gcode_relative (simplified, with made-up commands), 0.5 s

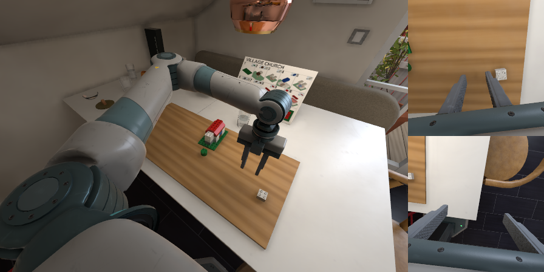R 420 -311 331, 0 0 -100, 0 -100 0, 128. L 480 123 105, 0 1 -100, 11 -99 -1, 44. Base. Head 38 43. Camera 119 51 574, 57 45 -69, 62 -78 0

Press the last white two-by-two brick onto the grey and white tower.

T1 G91 G1 X0.0 Y-0.9 Z-0.3
T2 G91 G1 X-15.3 Y-49.2 Z-40.6 A0.1 B-0.3 C-0.5 S43.6
